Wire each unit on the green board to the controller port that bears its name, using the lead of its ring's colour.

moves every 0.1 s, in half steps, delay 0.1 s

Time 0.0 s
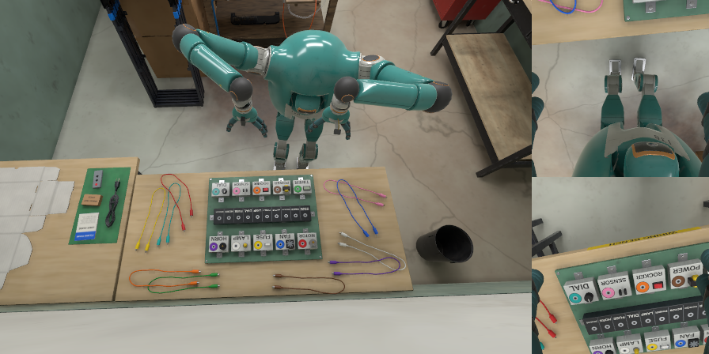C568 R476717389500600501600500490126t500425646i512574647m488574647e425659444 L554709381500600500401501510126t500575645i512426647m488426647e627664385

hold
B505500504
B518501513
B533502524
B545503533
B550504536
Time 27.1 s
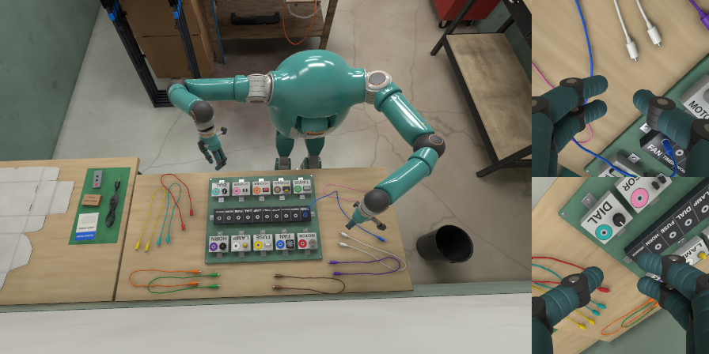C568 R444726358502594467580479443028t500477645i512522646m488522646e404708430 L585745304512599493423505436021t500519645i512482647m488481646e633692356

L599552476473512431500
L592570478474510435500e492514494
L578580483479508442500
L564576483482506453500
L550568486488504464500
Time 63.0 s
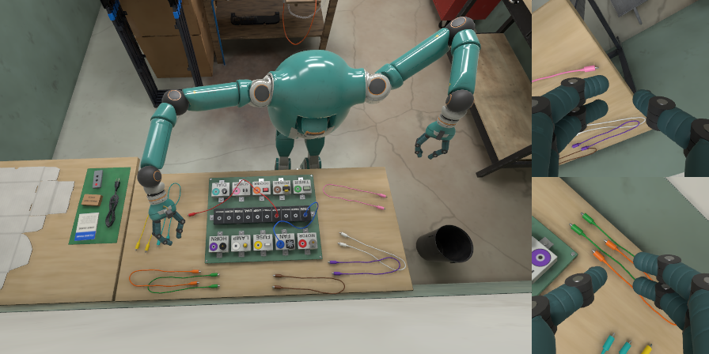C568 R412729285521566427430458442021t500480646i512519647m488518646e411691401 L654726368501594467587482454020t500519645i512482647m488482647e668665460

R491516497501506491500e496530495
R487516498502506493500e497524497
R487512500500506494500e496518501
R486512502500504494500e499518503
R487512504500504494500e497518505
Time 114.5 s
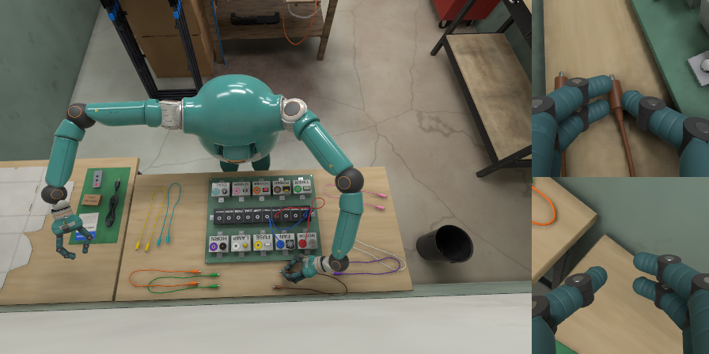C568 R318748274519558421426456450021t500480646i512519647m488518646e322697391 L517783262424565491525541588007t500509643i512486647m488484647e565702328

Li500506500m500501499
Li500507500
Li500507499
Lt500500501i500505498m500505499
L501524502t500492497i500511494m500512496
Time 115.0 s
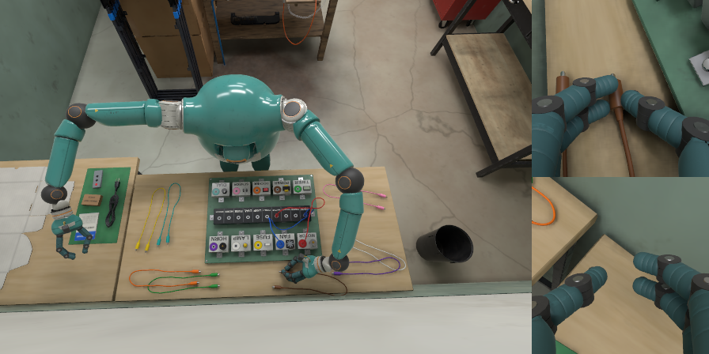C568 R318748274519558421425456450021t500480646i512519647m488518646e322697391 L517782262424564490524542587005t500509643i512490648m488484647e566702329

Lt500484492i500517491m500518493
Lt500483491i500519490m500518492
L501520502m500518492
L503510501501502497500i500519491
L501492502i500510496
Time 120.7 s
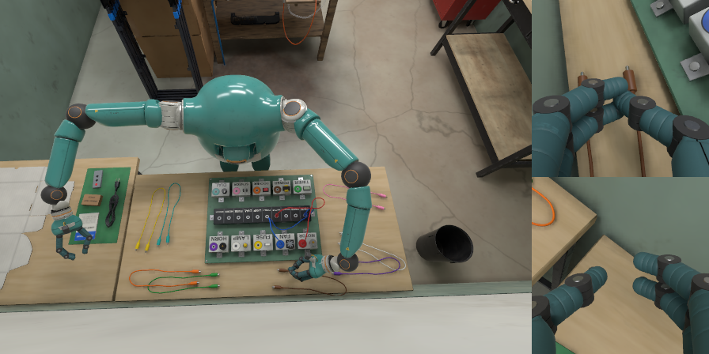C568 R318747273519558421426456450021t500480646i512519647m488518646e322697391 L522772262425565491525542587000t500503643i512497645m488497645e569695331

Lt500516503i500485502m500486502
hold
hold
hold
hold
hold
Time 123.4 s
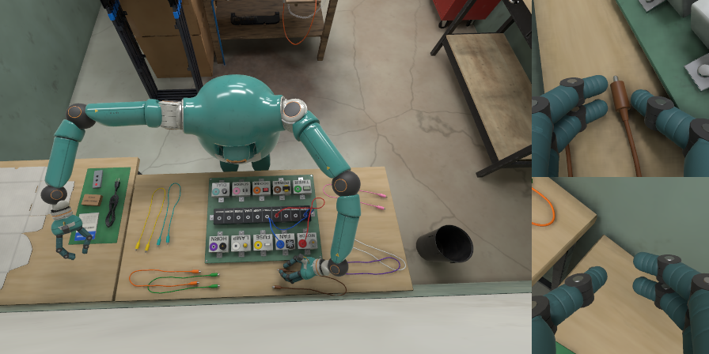C568 R318747273519558421425456450021t500480646i512519647m488518646e322697391 L515781263424564498533542585018t500517644i512482647m488482647e563704327

L501522497
Lt500500502i500505500m500506500
Lt500506503i500505500m500501500
Li500505500m500501499
Li500505500
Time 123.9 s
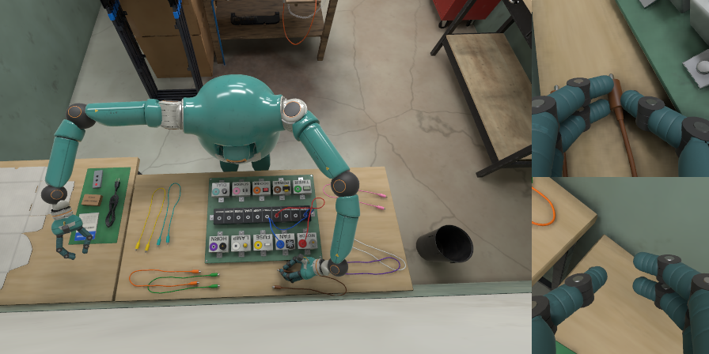C568 R318747273519558421426456450021t500480646i512519647m488518646e322697391 L515783263424564498533542585006t500509643i512487647m488485648e562705326

Li500506500
Li500506500
Lt500501501i500503498m500504498
Lt500493497i500509495m500511496
Lt500485493i500516492m500517493
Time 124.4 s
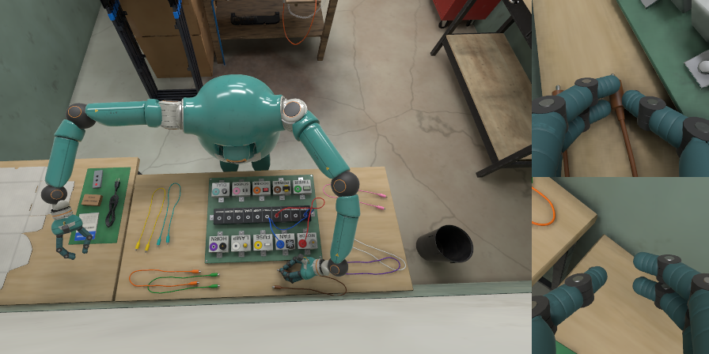C568 R318747273519558421426456450021t500480646i512519647m488518646e322697391 L515782262423564498533542584005t500510643i512491647m488485647e562705326

Lt500483491i500518491m500518492
Lt500485493i500512494m500519492
hold
Lm500520491
Lt500487493
hold
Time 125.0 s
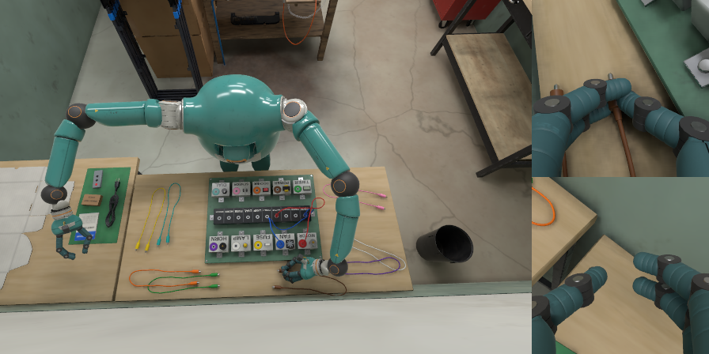C568 R318747273519558421425456450021t500480646i512519647m488518646e322697391 L515783262424565498533542584000t500506642i512500643m488485646e562705326

L500502500
L500480500
L500458500
L500444500t500491497i500505498m500516494
L501460502t500497499i500500501m500512496
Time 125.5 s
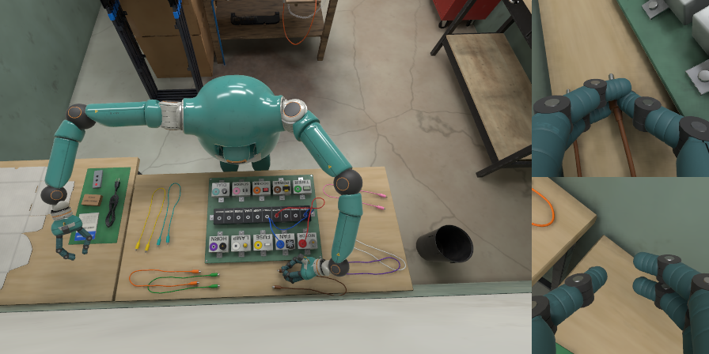C568 R318747273519558421425456450021t500480646i512519647m488518646e322697391 L515777262424565498533542585000t500506642i512500643m488486646e563701327

L501482502t500498499m500511496
L500496500t500496498
Lt500494498i500502499
hold
hold
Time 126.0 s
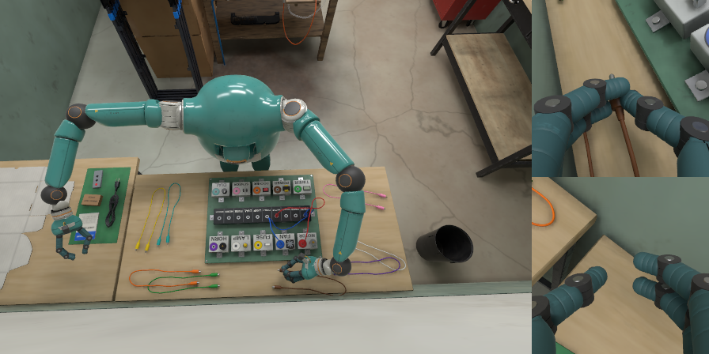C568 R318747273519558421425456450021t500480646i512519647m488518646e322697391 L515773262424565498533542585000t500508643i512499644m488486647e564697328

L498482501
L496458501
L492434503496498501500e511450515
L489416504491494503500e522436529
L487392504479488507500e543426553
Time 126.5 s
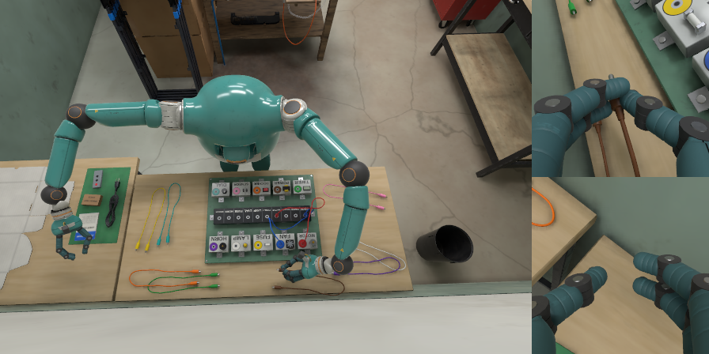C568 R318747273519558421426456450021t500480646i512519647m488518646e322697391 L514762262424564495532544584000t500508644i512499644m488486647e566691330

L483378506468482511500e555426570
L475370508461478511500
L470374510461476509500t500492497i500503499m500511496
L463376510463476508500t500494497i500502499
L461376509463478508500
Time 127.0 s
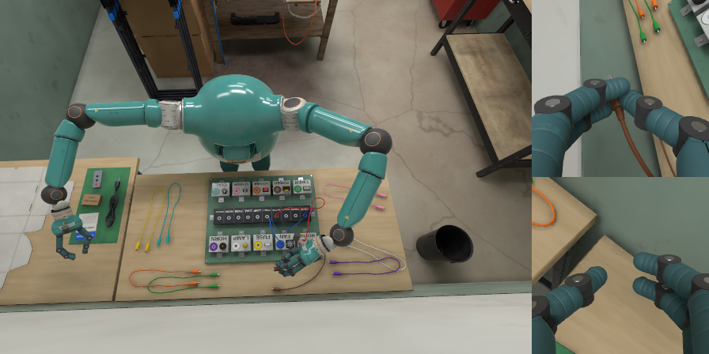C568 R318747273519558421426456450021t500480646i512519647m488518646e322697391 L507727263423551461513571569000t500508644i512499644m488486647e579672348

L458374507460476507500t500493497
L458376507461474504500
L458378507461472504500
L458378507461472504500
L458378507463472504500e466444518
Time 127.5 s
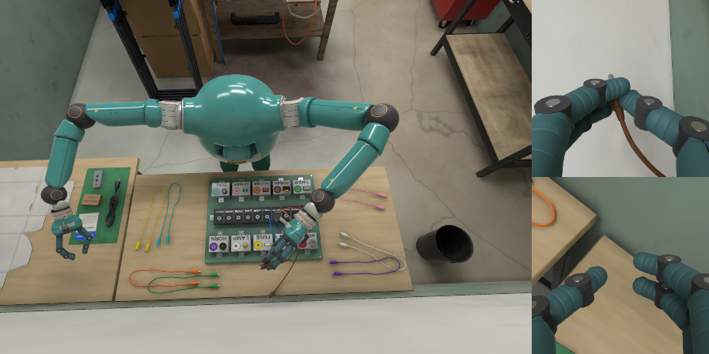C568 R318747273519558421426456450021t500480646i512519647m488518646e322697391 L495692264435527429496592538000t500508644i512499644m488486647e580660361

L458376506465470501500e465454507
L460378505464468499500e464468493
L460376505464468499500e462474481
L461376504466468499500t500492496i500503498m500512496e456480470
L463374504466466499500t500493497i500502499m500511497e450484462
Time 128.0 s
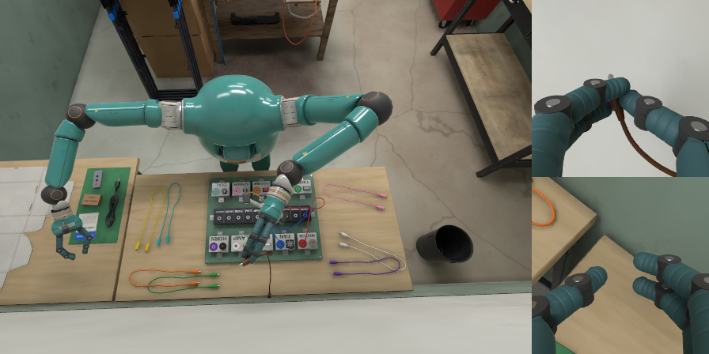C568 R318747273519558421425456450021t500480646i512519647m488518646e322697391 L484656265458498409490599503000t500508644i512499644m488486647e570648362

L467376502466466501500t500491496i500504498m500512496e443490456
L470370504466466501500t500489495i500505498m500514495e436494452
L473374502470464499500t500487493i500507496m500516493e430498447
L476378504472464499500t500485492i500508495m500518492e424496454
L478388503477472499500t500483491i500510495m500520491e427494465
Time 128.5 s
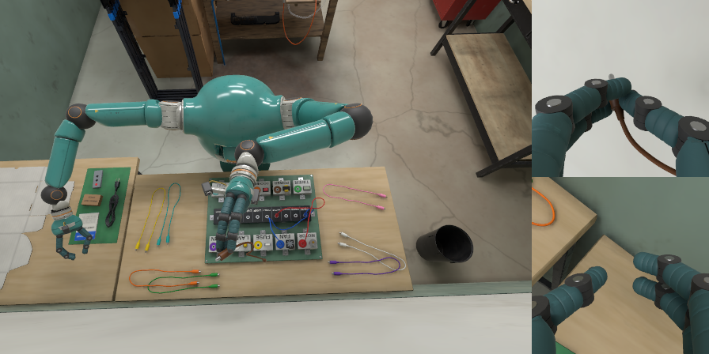C568 R318747273519558421425456450021t500480646i512519647m488518646e322697391 L476620265489470405496595470000t500507643i512501644m488486647e554645350

L482408502481478500500t500483491i500510495e439492480
L488426502487484500500m500521491e453492490
L492450503491490499500e467500490
L496474501t500483491e485504492
hold
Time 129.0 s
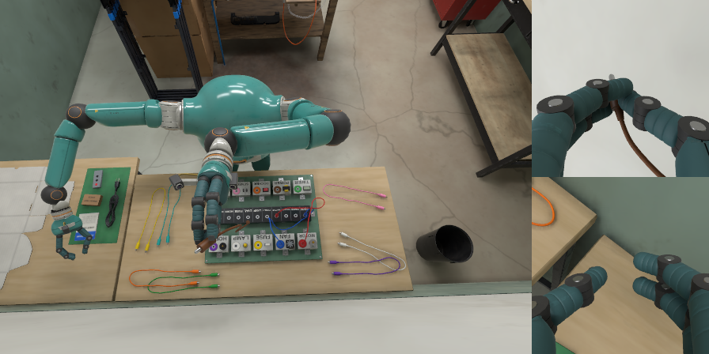C568 R318747273519558421425456450021t500480646i512519647m488518646e322697391 L473600266505458409502591458000t500507643i512502643m488487647e538643344

hold
hold
hold
hold
hold
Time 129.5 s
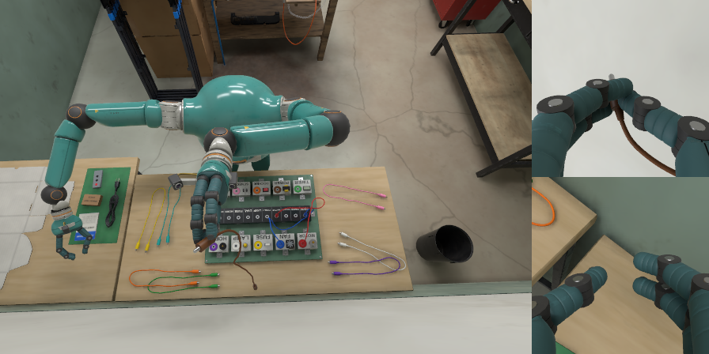C568 R318747273519558421426456450021t500480646i512519647m488518646e322697391 L473599266504458409502591458000t500507643i512502643m488487647e538644343

B498499500
B491494500
B479485500
L492496509 B468478501
B463474501
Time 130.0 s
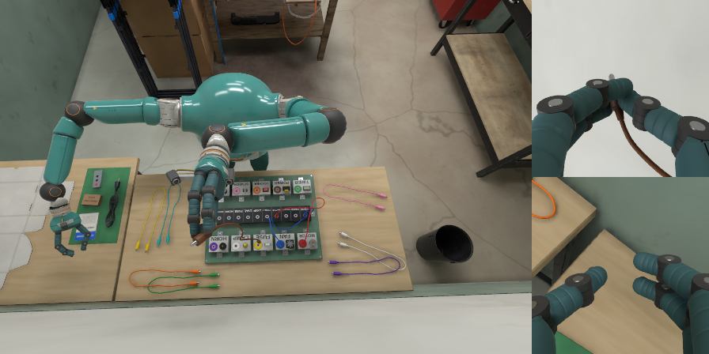C568 R315747278519559421426456450021t500480646i512519647m488518646e319697395 L470600270505458409502591458000t500507643i512502643m488487647e535644347

Lt500486493i500507496m500519492 B465475501
Lt500492497i500503499m500514495 B473481500
Lt500494498i500501500m500512496 B486491500
hold
Lm500511495
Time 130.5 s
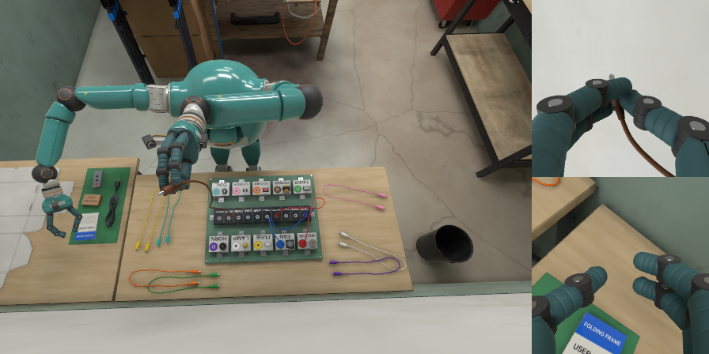C568 R303748293519558421425456450021t500480646i512519647m488518646e307698410 L457599286504458410502591458000t500508644i512501644m488487648e523644363

Lt500491496m500512495
hold
hold
hold
hold
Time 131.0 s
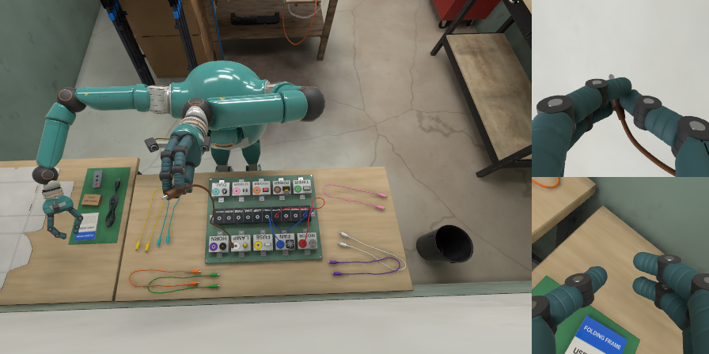C568 R304747292519558421426456450021t500480646i512519647m488518646e308697410 L459599285505458409502591458000t500508644i512501644m488487647e524644363

hold
hold
hold
hold
hold
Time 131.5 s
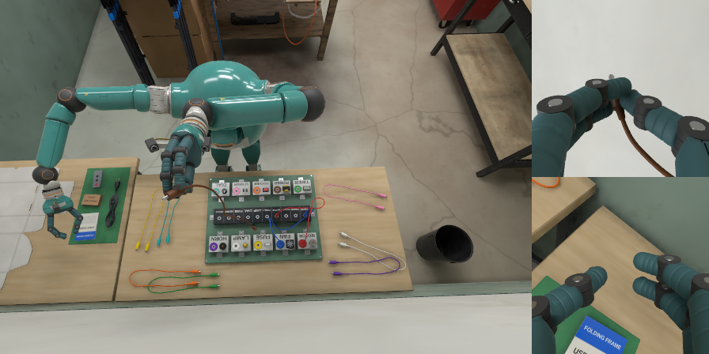C568 R304747292519558421426456450021t500480646i512519647m488518646e308697410 L459599285505458409502591458000t500508644i512501644m488487647e524644363

hold
hold
hold
hold
hold
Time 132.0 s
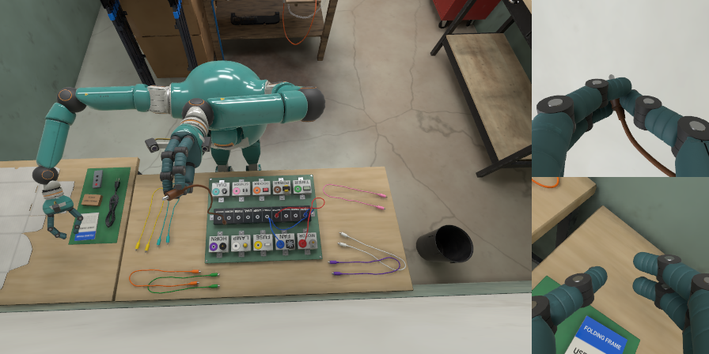C568 R304747292519558421426456450021t500480646i512519647m488518646e308697410 L459599285505458409502591458000t500508644i512501644m488487647e524644363

hold
hold
hold
L523500505502498499500
L547500510504494501500
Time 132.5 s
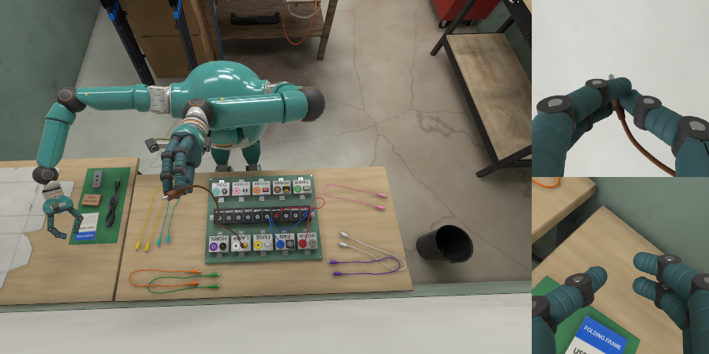C568 R304748292519558421426456450021t500480646i512519647m488518646e308697410 L459599285505458409502591458000t500508644i512501644m488487647e524644363

L574498514508490499500
L594500517510488499500
L615498523513486500500
L628500525515484501500
L635498527519482500500t500490495i500503498
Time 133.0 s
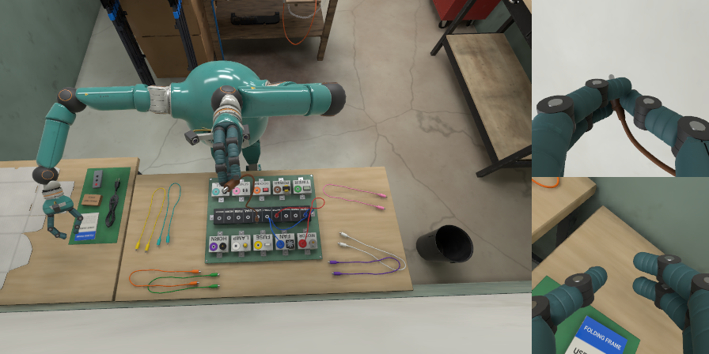C568 R304748292519558421426456450021t500480646i512519647m488518646e308698410 L484599290515466407507594467000t500508644i512501644m488487647e539645368

L635498525521480499500t500491496i500503499m500511496e566522533
L633496526523478499500t500489495i500504498m500513495
L635500525525476498500t500490496m500512496
L635498527525476498500t500490495
L633500526525478500500t500492496i500502499m500512496e533516525
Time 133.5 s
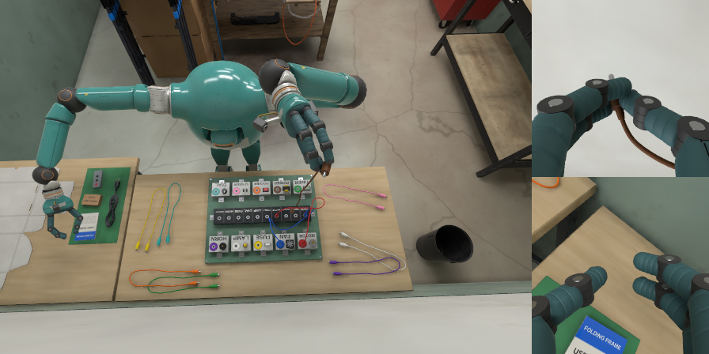C568 R304747292519558421426456450021t500480646i512519647m488518646e308698410 L522599298534486407512599489000t500508644i512501644m488486648e556650379

L632500524525478500500e528514522
L634502523527478499500t500491496i500503499m500513495e523508526
L631502526525480500500t500491496m500512495e518508517
L633506526525480500500
L632512524527480499500
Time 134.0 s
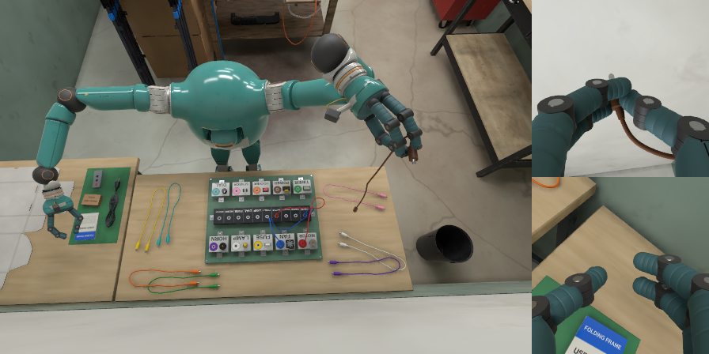C568 R304748292519558421426456450021t500480646i512519647m488518646e308697410 L556600305550506414512598513000t500508644i512501645m488487648e564654385

L630522524527480499500t500490495i500504498m500513495
L622542525528480501500t500488494i500505497m500514494
L609562523528480501500t500491496i500503498m500512495
L578590519530482501500
L542616513530482501500e534538527
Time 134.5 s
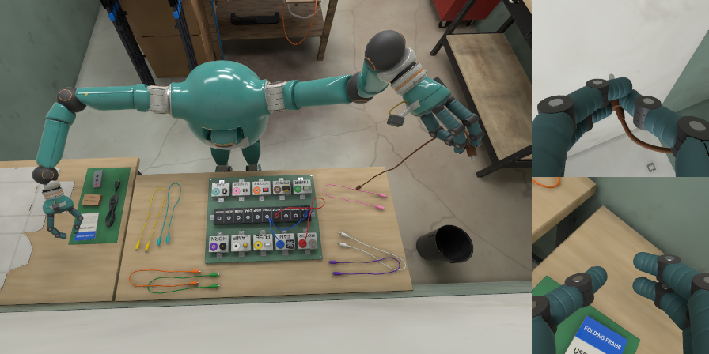C568 R304747292519558421426456450021t500480646i512519647m488518646e308697410 L593613313566529431505590543000t500508644i512501644m488487648e569657389

L508628510528482503500t500490495
L484632509529484505500t500488494i500505497m500514494
L463628510531484505500t500486492i500507496m500516493e515522508
L454622513531484505500t500484491i500508495m500518492e507512502
L454592513525488505500t500482490i500510495m500520491
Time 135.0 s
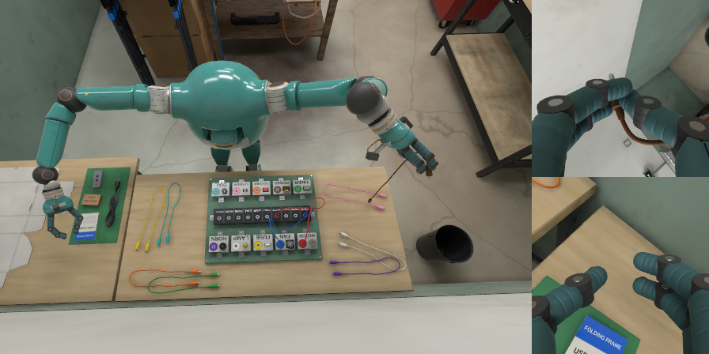C568 R304747292519558421426456450021t500480646i512519647m488518646e308698410 L591648317574547453494575566000t500507644i512501644m488487648e576667395

L459566511518492504500t500481489i500511494m500522490e496496493
L461552511516494505500e493482504
L462552513516494505500e489472510
L456556514516492505500t500483491i500509495m500520491e482462510
L449560517518490504500t500481490i500510495m500522490e478458505
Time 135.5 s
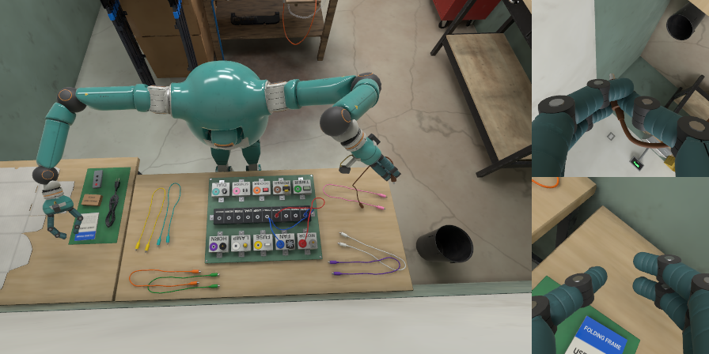C568 R304748292519558421426456450021t500480646i512519647m488518646e308697410 L580667320575557467486562577000t500506643i512502643m488487648e575664395

L445566518518490504500t500483491i500509495m500521491e474460498
L435576521523490507500t500482490i500510495m500522490e468460485
L420586526528488510500i500510494e458460469
L408592528530486509500e451464455
L406596529530486509500e450476443
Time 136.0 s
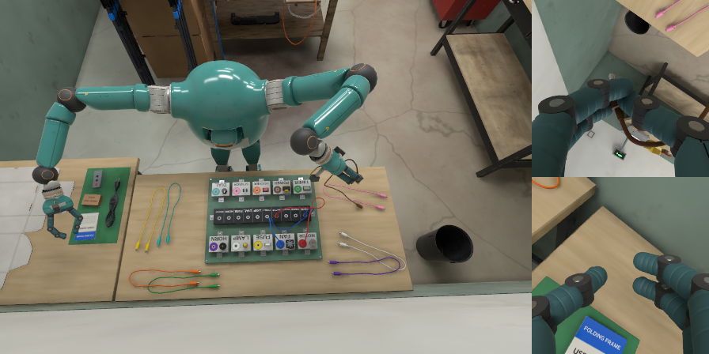C568 R304747292519558421426456450021t500480646i512519647m488518646e308697410 L561688327574566488475543586000t500506643i512502644m488487648e567653392

L404594529529488511500e448486437
L404594529530488513500e445492434
L406596529530488513500e443500430
L406594529528488516500e440510427
L408596528528486516500e440520427
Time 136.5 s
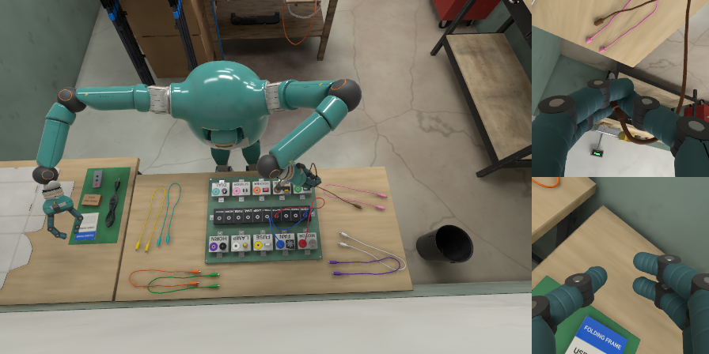C568 R304748292519558421426456450021t500480646i512519647m488518646e308697410 L537712335568572514463518591000t500506643i512502643m488487648e551649374

L408600526528486516500
L413602524528488516500
L419608522527488517500
L436604517525490517500
L454596513520490515500e474564452
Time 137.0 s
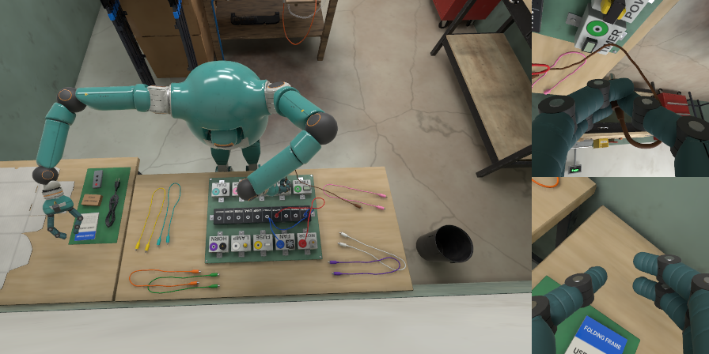C568 R304748292519558421426456450021t500480646i512519647m488518646e308697410 L512740343555573541451488586000t500506643i512502643m488487648e535660353

L473580507512494511500e480550465
L489566504e486538477
L496550501501500502500t500485492i500508496m500520491
L500542500t500491495i500504498m500516493
L501528497t500494498i500501500m500513495
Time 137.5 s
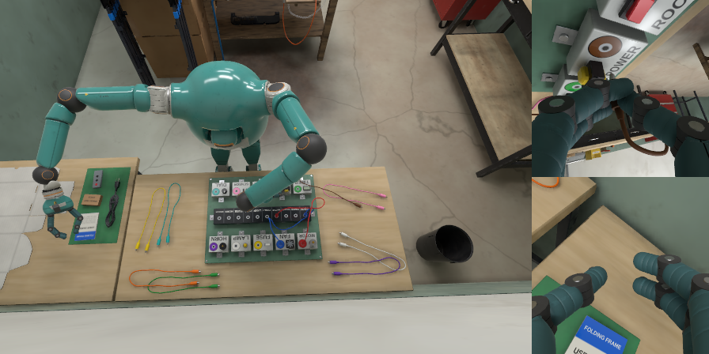C568 R304747292519558421426456450021t500480646i512519647m488518646e308697410 L505762346547572551449475582000t500506644i512502644m488487648e529673344

hold
Lt500493497i500502499
Lt500491496
hold
L497506497501500502500
L492512496503500501500
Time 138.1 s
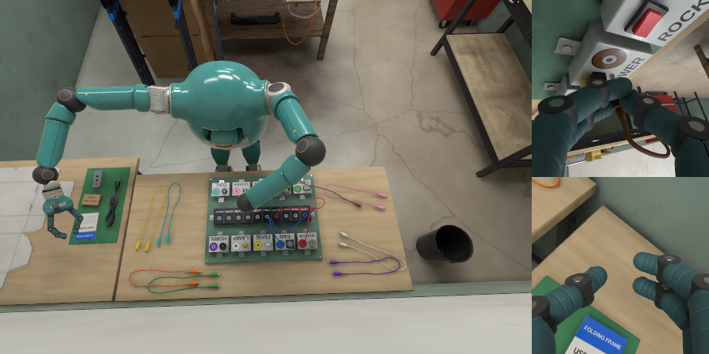C568 R304747292519558421426456450021t500480646i512519647m488518646e308697410 L505764345547572551449475582000t500508645i512501644m488487648e529675343

L492516496503500501500
L495514497
L500512500
L500512500
L500508500
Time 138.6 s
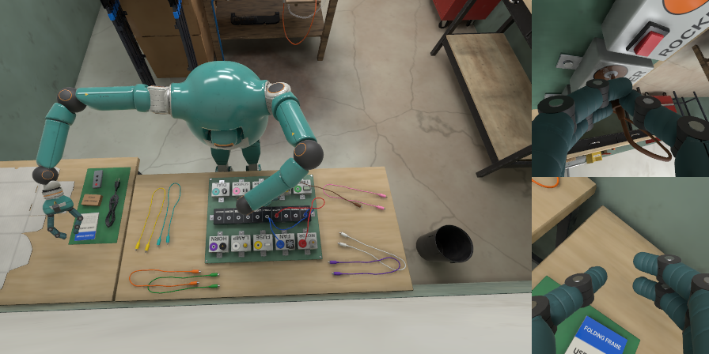C568 R304747292519558421426456450021t500480646i512519647m488518646e308697410 L504768345546572552449473582000t500508644i512501644m488487648e528678342

Lt500490495i500504498m500514494
Lt500487494i500506497m500516494
Lt500485492i500507496m500517492
Lt500482491i500509495m500520492
L500506500503500501500t500480489i500511494m500522490
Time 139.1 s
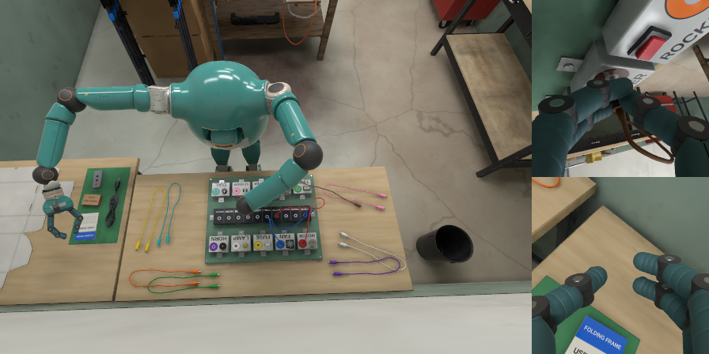C568 R304748292519558421426456450021t500480646i512519647m488518646e308697410 L503769345546572552449473582000t500507644i512502644m488487648e527679341

L499508498505500503500
L499508498504498501500
hold
hold
L501512502
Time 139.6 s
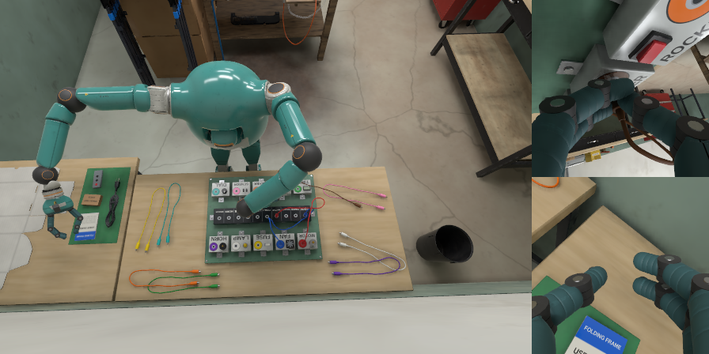C568 R304748292519558421426456450021t500480646i512519647m488518646e308697410 L503769344546570554449471581000t500506644i512503644m488487647e527680341

L500518500501500502500t500475484i500516491m500528486
L500522500t500473482i500517489
L500514500
L500508500
L500502500
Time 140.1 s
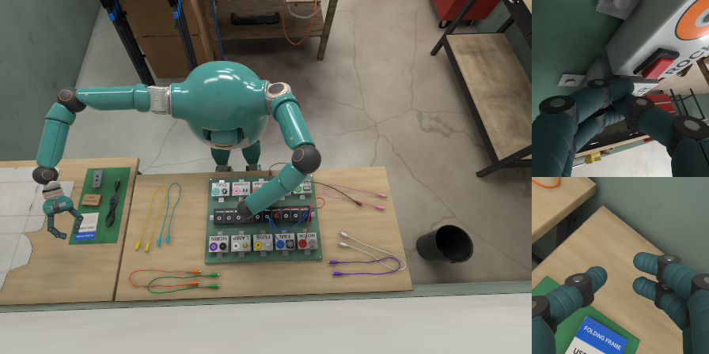C568 R304747292519558421426456450021t500480646i512519647m488518646e308697410 L503773344545570555449470581000t500501642i512503643m488499643e527683340

L500492500
L500482500t500478485
L500486500t500480487i500515491m500515492
Lt500486491i500510495m500510495
Lt500492494i500505497m500505497
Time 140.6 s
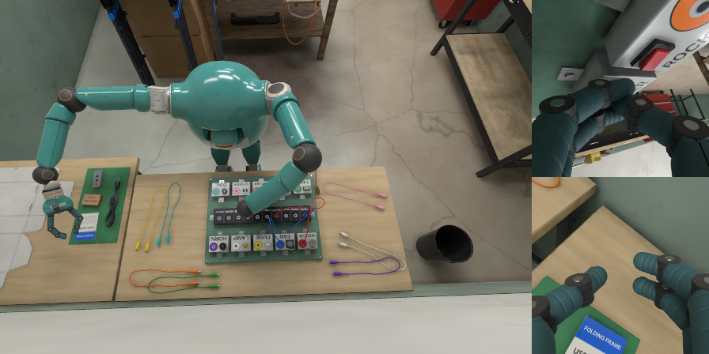C568 R304747292519558421426456450021t500480646i512519647m488518646e308697410 L503771344545570554449471581000t500501641i512503643m488499643e527682340

Lt500497498i500501500m500501500
Lt500503501i500496502m500496502
Lt500505502i500494503m500495503
Lt500505501
Li500495502m500497501
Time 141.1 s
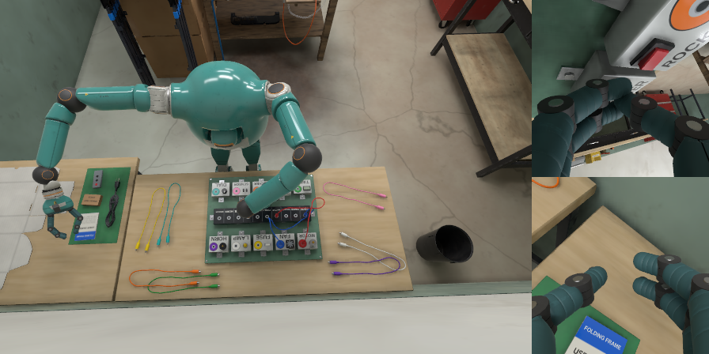C568 R304747292519558421426456450021t500480646i512519647m488518646e308697410 L503771344545570555449471581000t500504643i512501644m488496645e527682340

Lt500504501i500495502
hold
Li500494502
Lm500501500
Lt500499499i500499500m500503499
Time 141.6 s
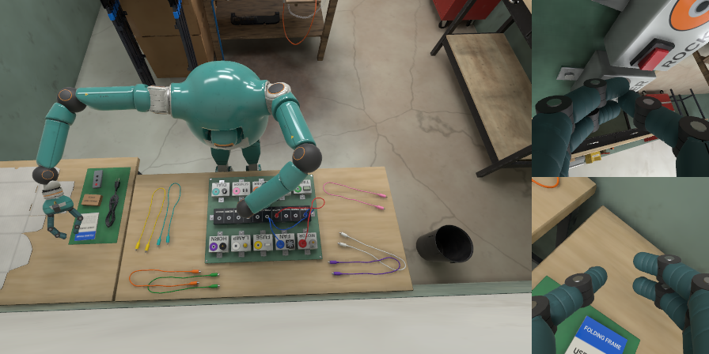C568 R304747292519558421426456450021t500480646i512519647m488518646e308697410 L503771344545570555449471581000t500507643i512499645m488493646e527682340

Lt500486492i500511494m500512494
Lt500476485i500520489m500519489
Lt500482489i500515491m500514492
Lt500498498i500500498m500501498
Lt500514504i500485503m500488503
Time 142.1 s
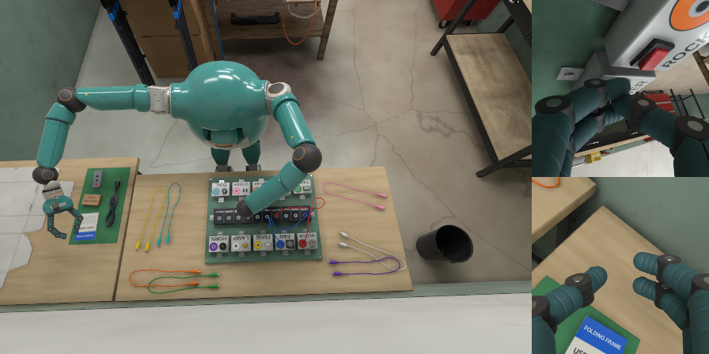C568 R304747292519558421426456450021t500480646i512519647m488518646e308697410 L503771344545570555449471581000t500501640i512500644m488498643e527682340

Lt500519505i500482504m500485504
Lm500487503
Lt500509502i500490502
Lt500502501m500498500
Li500492502
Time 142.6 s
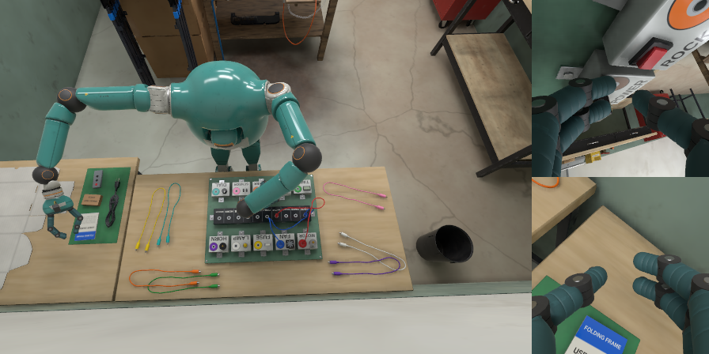C568 R304747292519558421426456450021t500480646i512519647m488518646e308697410 L503770344545570555449470581016t500519645i512488646m488484647e527682340

Li500492502
Lt500499500
L502496499t500499500i500491502
L502488499t500499500e499486504
L500482500t500499500
L498480501i500501500
L500486500i500504500
